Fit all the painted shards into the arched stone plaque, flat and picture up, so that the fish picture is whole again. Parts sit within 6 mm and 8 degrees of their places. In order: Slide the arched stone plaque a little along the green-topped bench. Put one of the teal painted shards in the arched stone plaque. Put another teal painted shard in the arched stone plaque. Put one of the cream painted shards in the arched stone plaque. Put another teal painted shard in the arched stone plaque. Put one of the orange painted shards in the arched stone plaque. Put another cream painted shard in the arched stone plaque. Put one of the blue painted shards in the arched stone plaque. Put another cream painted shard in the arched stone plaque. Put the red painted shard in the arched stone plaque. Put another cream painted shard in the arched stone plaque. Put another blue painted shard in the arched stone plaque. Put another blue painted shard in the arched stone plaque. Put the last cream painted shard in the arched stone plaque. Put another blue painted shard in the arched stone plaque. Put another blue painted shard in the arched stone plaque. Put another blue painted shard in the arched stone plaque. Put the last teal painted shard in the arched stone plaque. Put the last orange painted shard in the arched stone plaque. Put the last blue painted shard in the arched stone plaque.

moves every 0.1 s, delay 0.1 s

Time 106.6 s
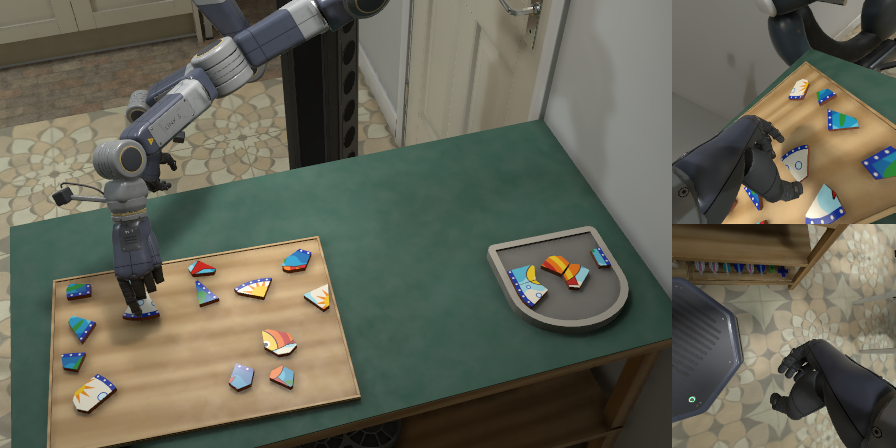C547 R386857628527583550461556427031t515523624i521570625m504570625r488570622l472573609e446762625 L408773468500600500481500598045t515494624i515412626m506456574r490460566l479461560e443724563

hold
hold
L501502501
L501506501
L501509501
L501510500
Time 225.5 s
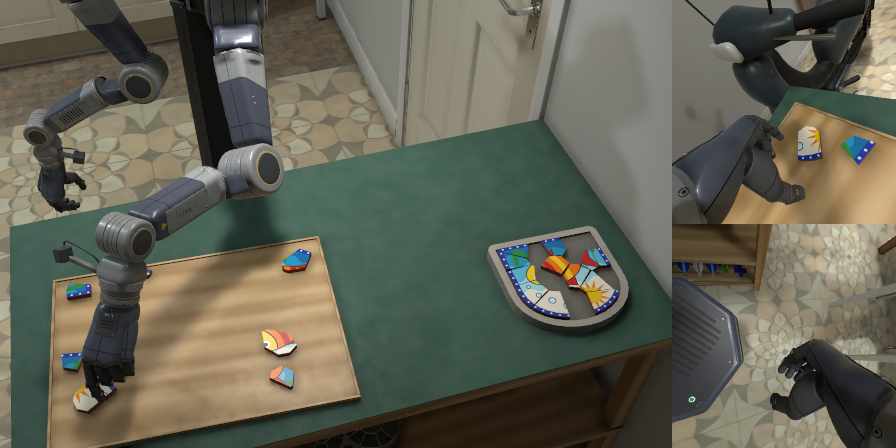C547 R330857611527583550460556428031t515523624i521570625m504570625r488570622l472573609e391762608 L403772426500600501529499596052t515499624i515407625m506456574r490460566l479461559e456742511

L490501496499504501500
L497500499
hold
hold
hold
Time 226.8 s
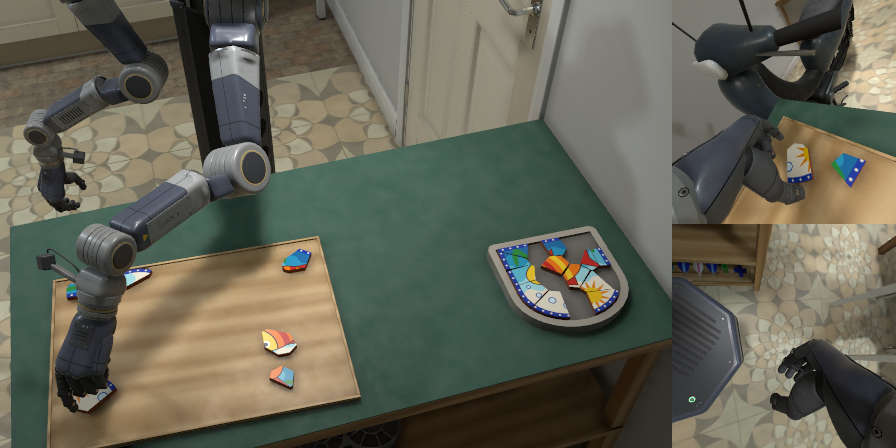C547 R331857611527583550460556428031t515523624i521570625m504570625r488570622l472573609e391762608 L396775424500600500536500593052t515499624i515407625m506456574r490460566l479461559e452740509

L500507501
L500510501
L500513502
L500510502
L500506501t500496500i500504500
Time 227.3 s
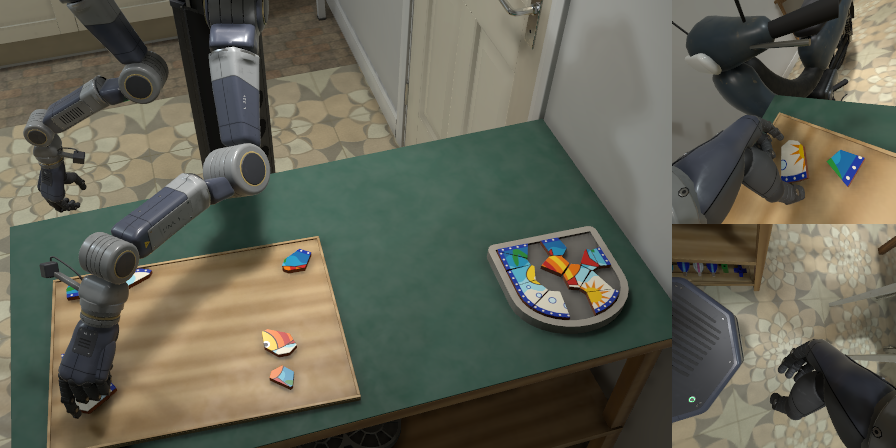C547 R331857611527583550460556428031t515523624i521570625m504570625r488570622l472573609e391762608 L396780424500600500536500593052t515499624i515407625m506456574r490460566l479461559e452741510

L500503501t500488500i500511500
Lt500496500i500504500
Lt500499500i500501500
L500499501t500499500i500502500
Lt500493500i501508500m500500499r500499498l500499499
Lt500489500i501512500m500500497r500500497l501500497
Lt500489500l501499497
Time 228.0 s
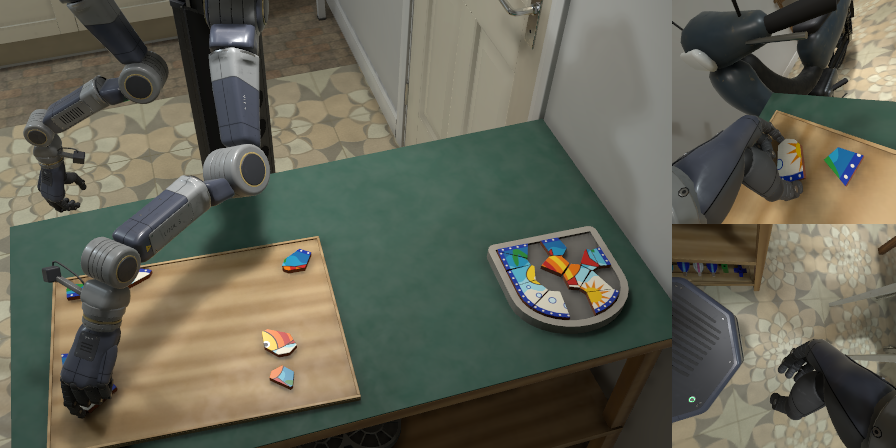C547 R331857611527583550460556428031t515523624i521570625m504570625r488570622l472573609e391762608 L396782424500600500536500593042t515493625i515415626m506456574r490460566l479461559e452742511

Lt500488499i500511499m500500497r500500497
L500498501t501488499m500500497r500500497l501500498
L500494501m500500497r500500497l500500498
L500488501m500500497r500500497l500500498
L500484501e502493495
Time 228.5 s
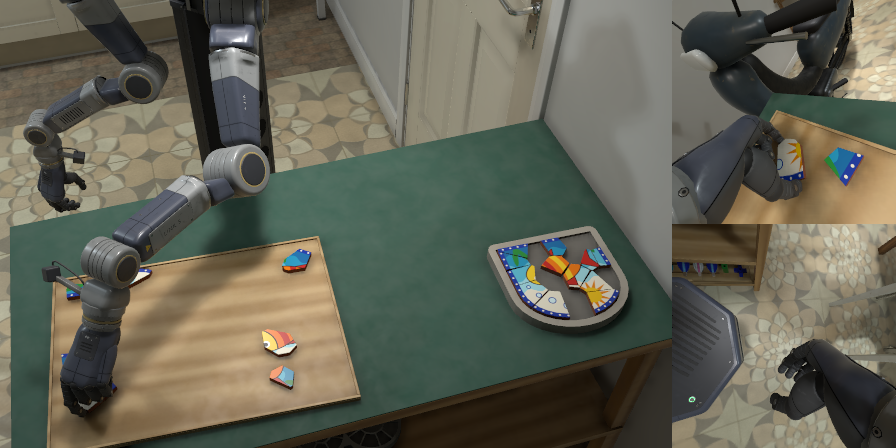C547 R331857611527583550460556428031t515523624i521570625m504570625r488570622l472573609e391762608 L396781424500600500536500593040t515491624i515416625m506456569r491460561l479461555e452742511

L501482502500499499500m500500497r500499497l500499498e503492494
L504482503500496499500
L508484504500492500500i501512500m500500497l500499498
L514488507500485500500m500499498r499499499
L521493511500478500500
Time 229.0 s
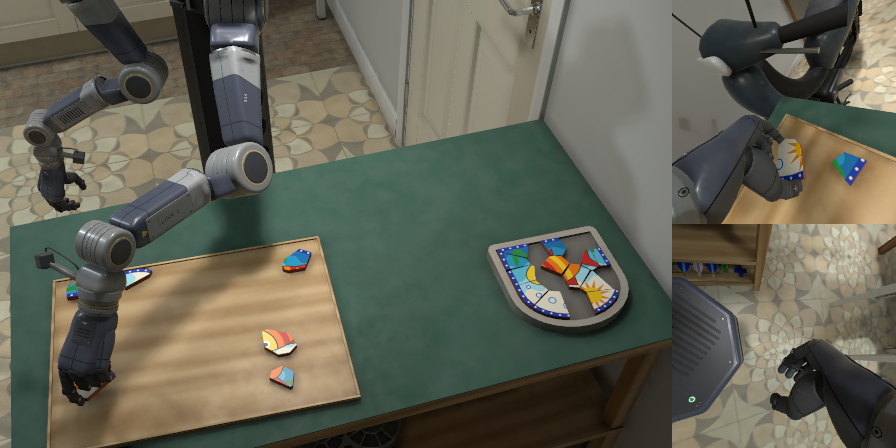C547 R330857611527583550460556428031t515523624i521570625m504570625r488570622l472573609e391762608 L398773424500600500530500595040t516491624i515416625m506456565r491459557l479459552e453740509

L526497513500473500500
L529498514500470500500m500499499r500499499l500499499
L529499515500469500500
L529500515501469500500
L529500514501469499500
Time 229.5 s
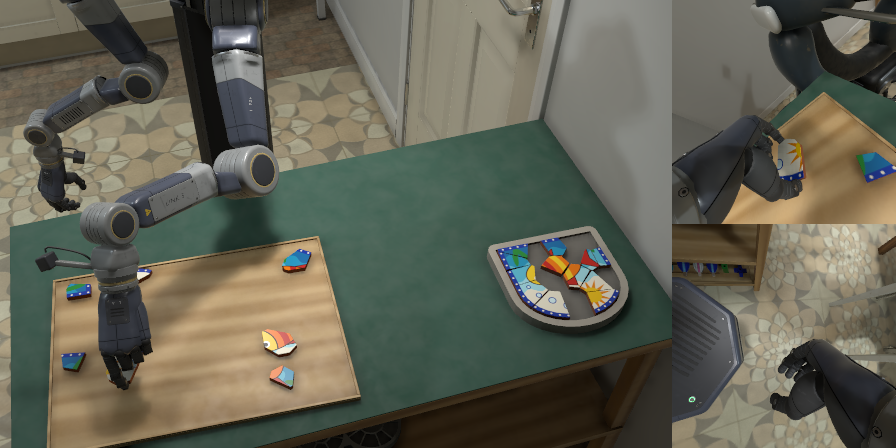C547 R331857611527583550460556428031t515523624i521570625m504570625r488570622l472573609e391762608 L412771431500600500480500598041t516491624i515416626m506455563r490458556l478458551e455745514

L529500515501469499500e499501501
L530500515500468499500
L530501514500469499500
L527503514501471500500
L524503513501473500500t499489499r500499500
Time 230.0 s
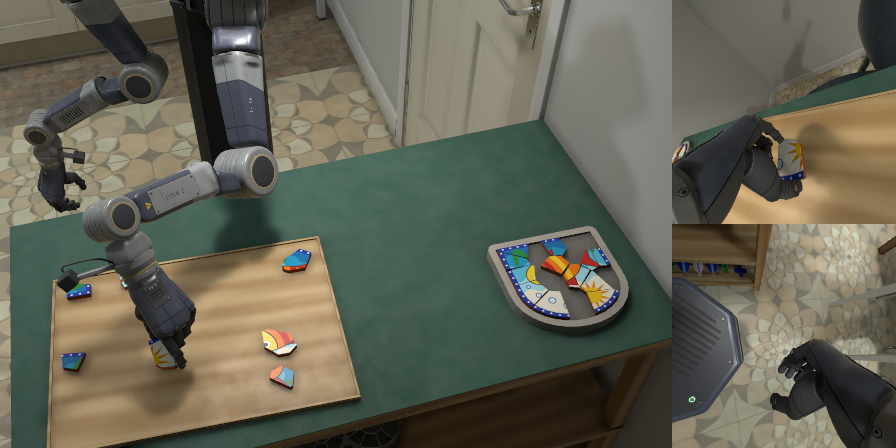C547 R331857611527583550460556428031t515523624i521570625m504570625r488570622l472573609e391762608 L428771438500600500429500571041t516491624i515416626m506455563r490458556l478458551e455747516

L518503510501480499500
L512502506500488499500
L506501503500494500500
L502500502
hold
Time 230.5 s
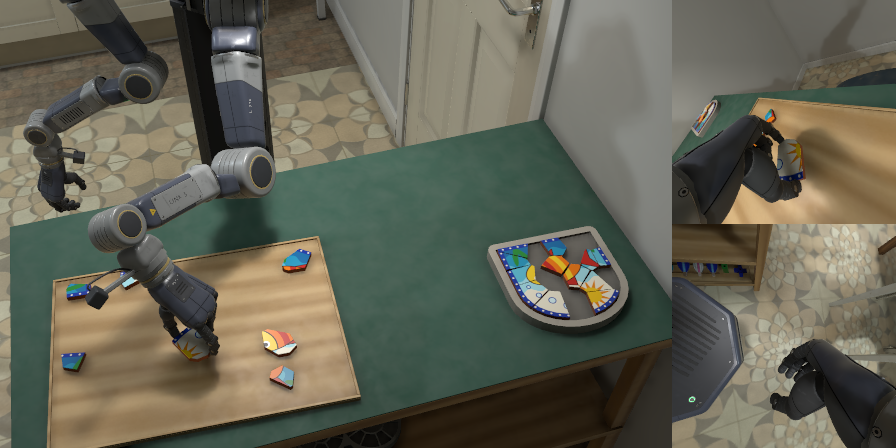C547 R331857611527583550460556428031t515523624i521570625m504570625r488570622l472573609e391762608 L436773442500600500410500544041t514491624i515416626m506455563r490457556l478458551e453747516

L500499501500500499500
hold
L500499501500500500500
Lt501489500i501511499
hold
hold
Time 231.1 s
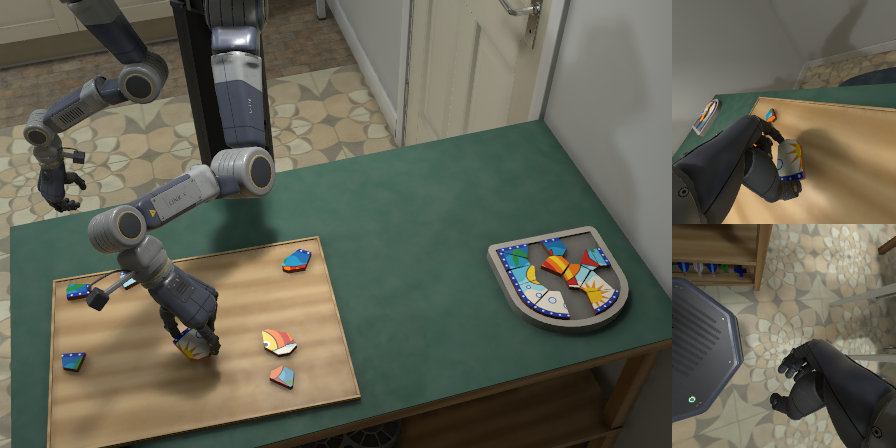C547 R331857611527583550460556428031t515523624i521570625m504570625r488570622l472573609e391762608 L437773442500600501410500544041t514491624i515416626m506455563r490457556l478458551e453747516

L500502502
L500506502499500500500
L500509501
L500510501
L500511501
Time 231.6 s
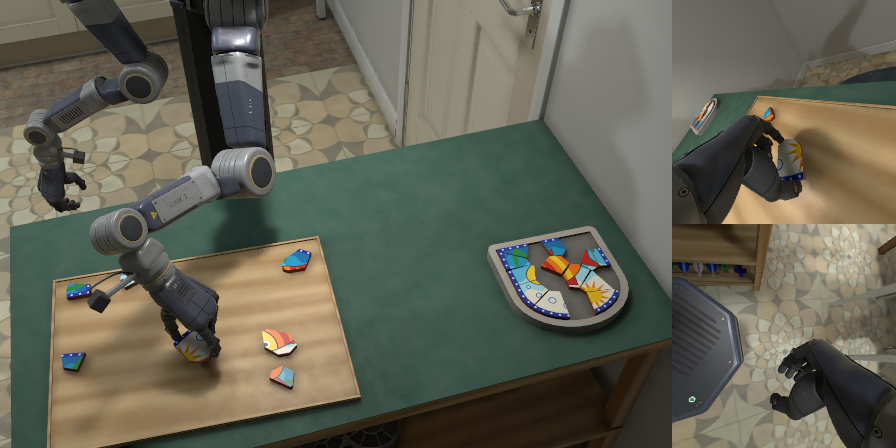C547 R331857611527583550460556428031t515523624i521570625m504570625r488570622l472573609e391762608 L437776442500600500410500544041t514492624i515416625m506455563r490457556l478458551e453748517

L500512501
L500509502
L500504501t502488500
L500501501
L500500501t501491500i501508500
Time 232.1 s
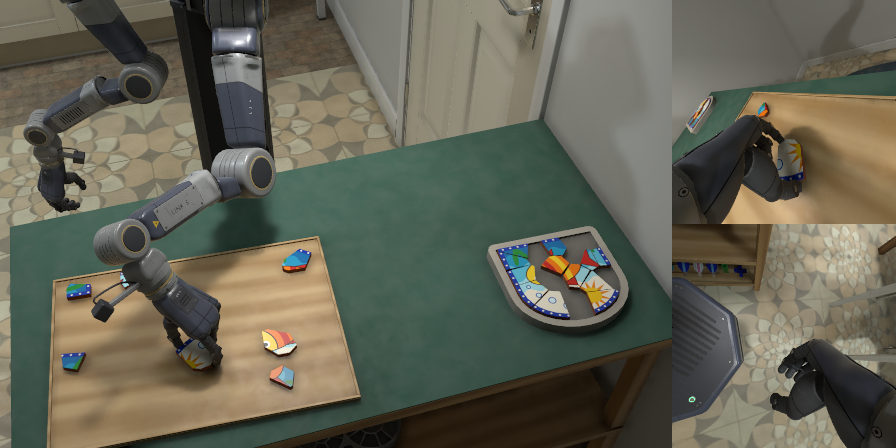C547 R331857611527583550460556428031t515523624i521570625m504570625r488570622l472573609e391762608 L437781442500600500410500544041t515492624i515416625m506455563r490457556l478458551e453750518

L500500501t499497500i500503500
Lt499501500i500499500
Lt499502500i500498500
Lt500503500i500497500
Lt500504500i500496500
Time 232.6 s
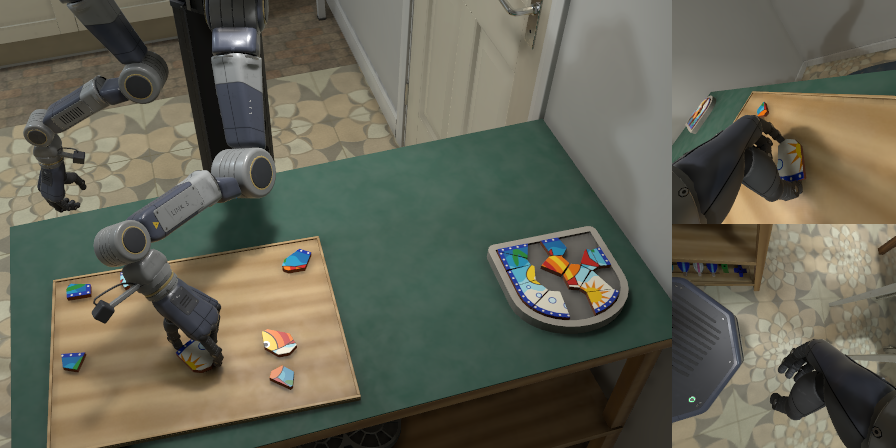C547 R331857611527583550460556428031t515523624i521570625m504570625r488570622l472573609e391762608 L437782442500600500410500544044t515493625i515414625m506455563r490457556l478458551e453750519

Li500496500m500501502r500501501l500501501
Lm500501505r500500503
Lm500500506r500501504l501502505
Lm500500506r500502507l500501503
Lm500500506l500501503
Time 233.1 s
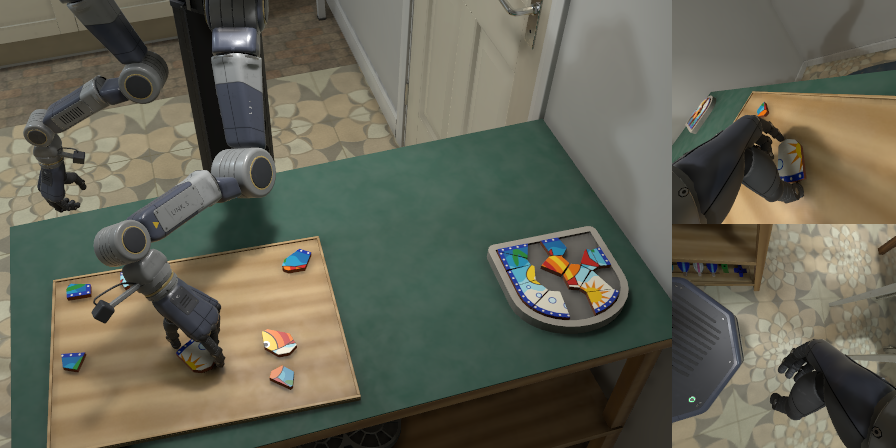C547 R331857611527583550460556428031t515523624i521570625m504570625r488570622l472573609e391762608 L437782442500600500410500544049t515497625i515410625m506455568r490458560l478460554e453750519

Lm500501505r500501505l500501504
Lr500500502
L500498501r500500502l501500503
L500494501
L500489501
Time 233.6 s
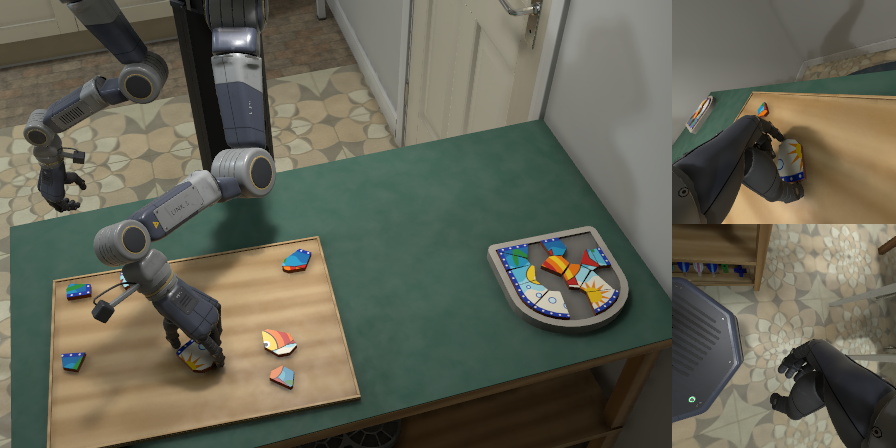C547 R331857611527583550460556428031t515523624i521570625m504570625r488570622l472573609e391762608 L437781442500600500410500544049t515497625i515410625m506456574r490460566l479461559e453750518

L500485501e503494494
L500483501500501501500t500502500i500497500
L500483501500504500500
L500485501500508500500t500502500
L500489501501515499500
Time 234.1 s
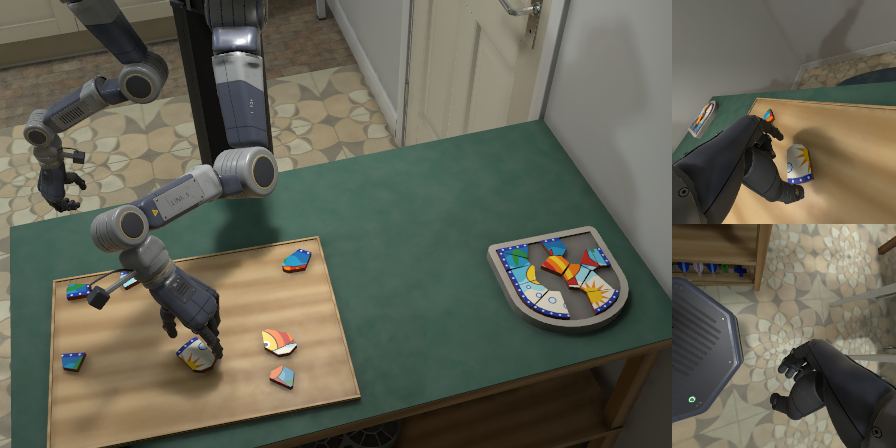C547 R331857611527583550460556428031t515523624i521570625m504570625r488570622l472573609e391762608 L436773442500600500412500548052t515499625i515407626m506456574r490460566l479461559e454748516

L500493501501522499500
L500496501501527499500
L500499501501530499500
L499500501501531499500
L499499501501531498500e518506512
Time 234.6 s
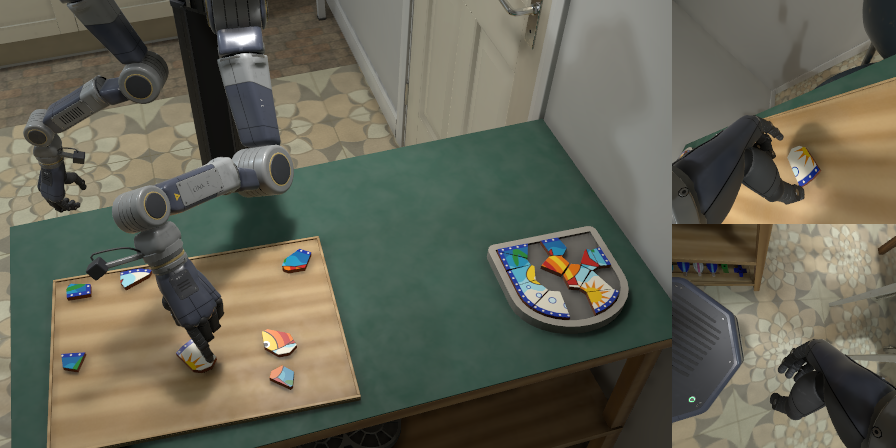C547 R331857611527583550460556428031t515523624i521570625m504570625r488570622l472573609e391762608 L437771442502600502443500582053t515499625i515407625m506456574r490460566l479461559e461751521

L500499502501531498500
L500499502501531498500
L500499501500532498500
L500499501500532498500
L500499502500531498500e516499506
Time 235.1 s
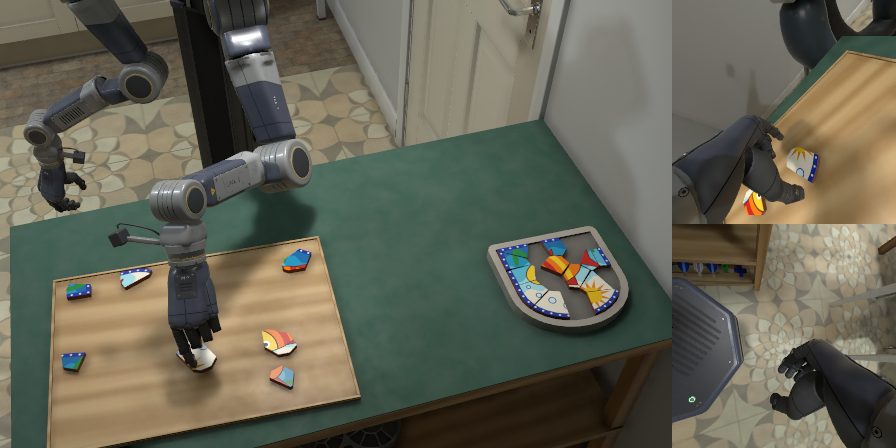C547 R331857611527583550460556428031t515523624i521570625m504570625r488570622l472573609e391762608 L436771442507600500499500600053t515499625i515407625m506456574r490460566l479461559e470754527

L499499502499531499500
L500499501499531499500
L500499501499532498500
L500499501499532498500
L500499502498531498500
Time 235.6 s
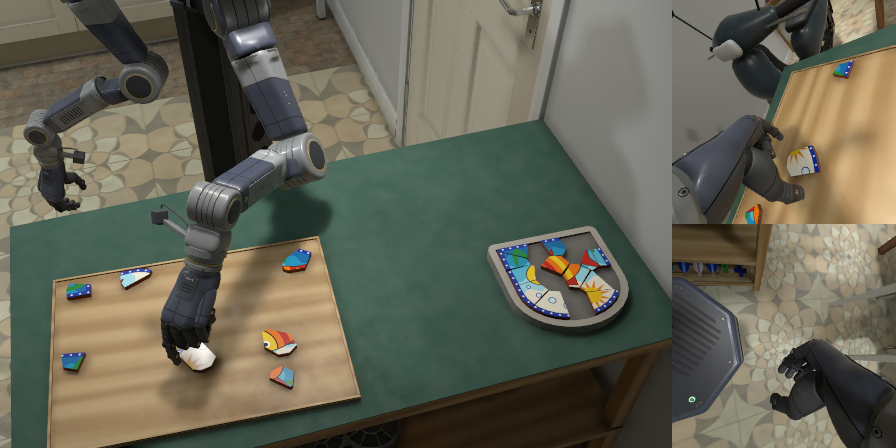C547 R331857611527583550460556428031t515523624i521570625m504570625r488570622l472573609e391762608 L436771442509599495555500584053t515499625i515407625m506456574r490460566l479461559e477753529

L500499502498531499500
L500499502498532499500
L500499502498532499500
L500499502498531499500e507484486
L500499502498531499500
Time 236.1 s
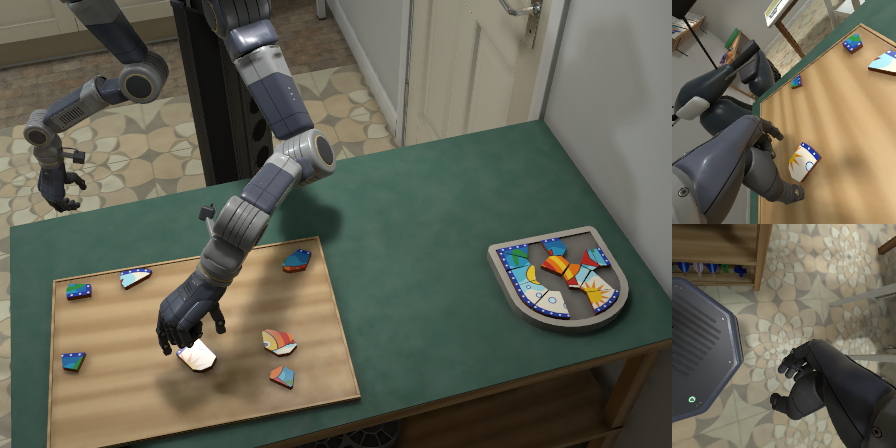C547 R331857611527583550460556428031t515523624i521570625m504570625r488570622l472573609e391762608 L436771442506599487592500539053t515499625i515407625m506456574r490460566l479461559e481748525

L501499502498532500500
L500500501498532500500
L500502501498531500500
L500502502498530500500
L500502501498527500500
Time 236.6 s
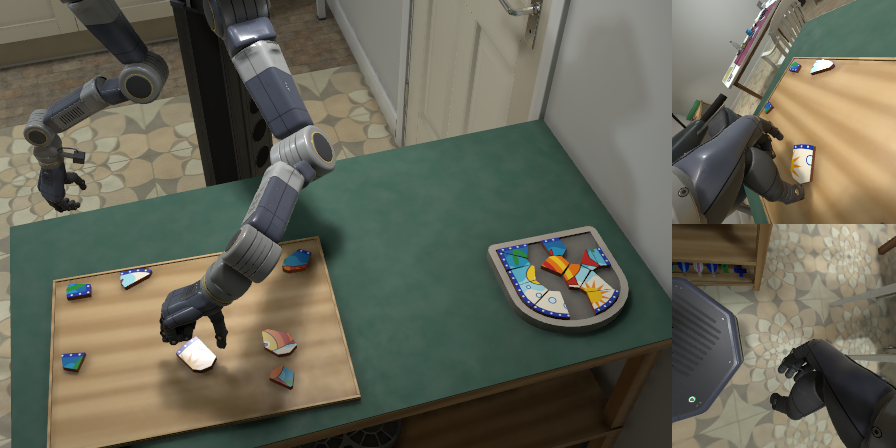C547 R331857611527583550460556428031t515523624i521570625m504570625r488570622l472573609e391762608 L436772442497598483598500481053t515499625i515407625m506456574r490460566l479461559e481738515

L500502501498520500500
L500502501499512500500
L501501502500506500500
hold
hold
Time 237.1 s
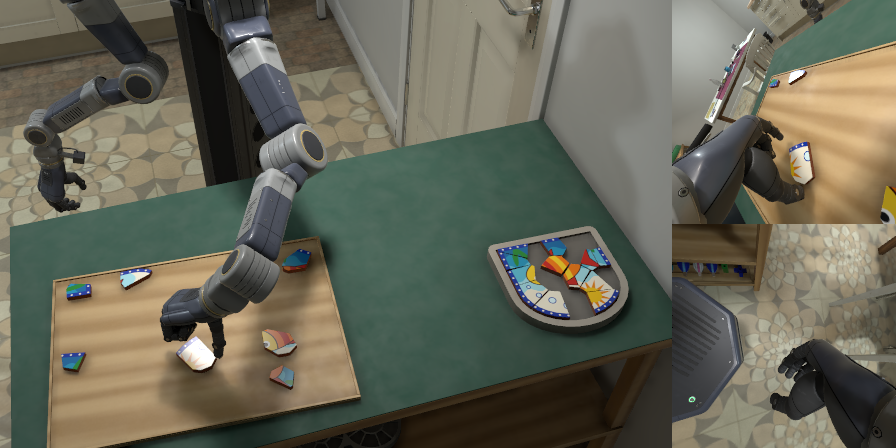C547 R331857611527583550460556428031t515523624i521570625m504570625r488570622l472573609e391762608 L436773442491598483590500456053t515499625i515407625m506456574r490460566l479461559e477732509

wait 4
L500501501499501500500
L500503500
L501504500
L501505500
L500506501
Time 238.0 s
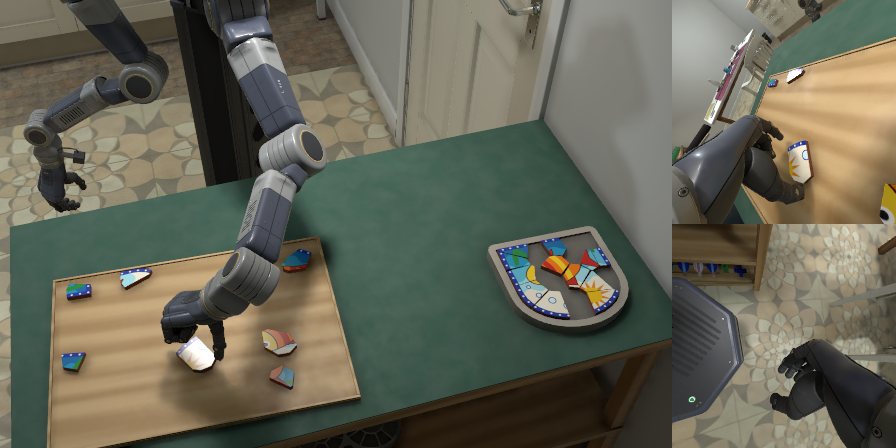C547 R331857611527583550460556428031t515523624i521570625m504570625r488570622l472573609e391762608 L437775442491598482589500455053t515499625i515407625m506456574r490460566l479461559e477732509

L500507501
L500510501
L500512501
L500510502
L500506502t500497500i500504500
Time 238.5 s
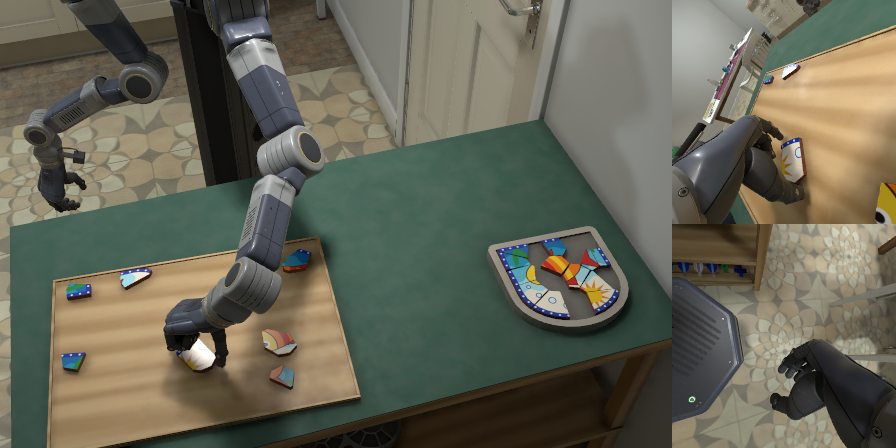C547 R331857611527583550460556428031t515523624i521570625m504570625r488570622l472573609e391762608 L437780442491598482589500455053t515499625i515407625m506456574r490460566l479461559e476733510

L500503501t500489500i500511500
Li500511500
L499499501t501500500i500501500
Lt501496500i501505500m500500499r500500498l500500499
Lt500491500i501510500m500500497r500500497l500500497
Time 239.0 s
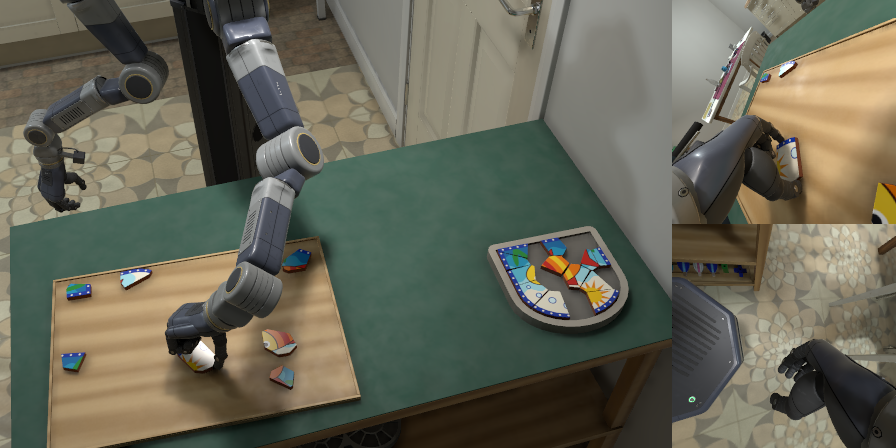C547 R331857611527583550460556428031t515523624i521570625m504570625r488570622l472573609e391762608 L437782442491598482589500455043t515493625i515414625m506456574r490460566l479461559e476734510

Lt500489500
Lt500488499i501511499m500500497r500500497l501499497
Li501511499m500500497r500500497
Li501512499m500500497l501499498
L500495501m500500497r500500497l500500498
L500489501m500500497l500500498
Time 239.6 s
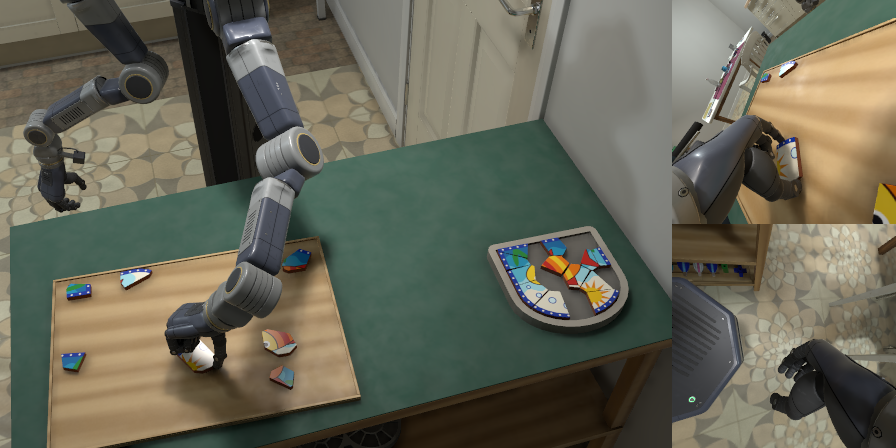C547 R331857611527583550460556428031t515523624i521570625m504570625r488570622l472573609e391762608 L437782442491598482589500455041t515491624i515415625m506456569r491460561l479460555e476734510

L500483501
L501481502500499500500m500500497r499499497l500499498e506494499
L507482503500496500500
L516484503500492500500
L530489505500485500500m500499498r500499499l500499499
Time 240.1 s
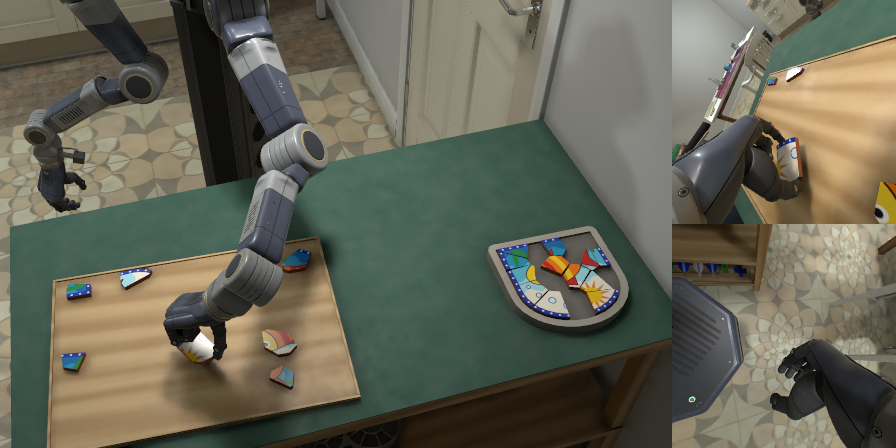C547 R331857611527583550460556428031t515523624i521570625m504570625r488570622l472573609e391762608 L438774442492598482590499457041t515492624i515416625m506456564r490459557l479459552e478732510

L543493506500477500500
L554496507500472501500
L560498508500470500500r500498499
L562499508500468500500e523513533
L561499507500468500500
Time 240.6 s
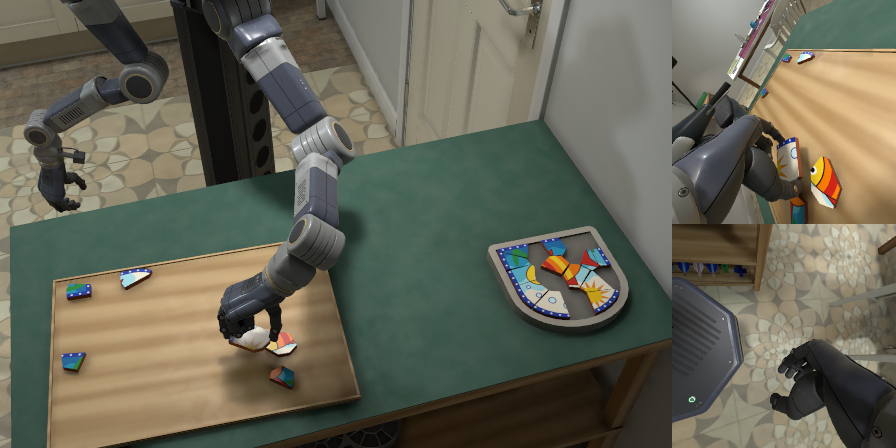C547 R331856611527583550460556428031t515523624i521570625m504570625r488570622l472573609e391762608 L463771445500598480600500499041t515492624i515416625m506455562r490458556l478458551e491740524

L561499507500468499500
L561499507500468499500
L562499507500468500500
L562499507500468500500
L562498507500468499500e509501516
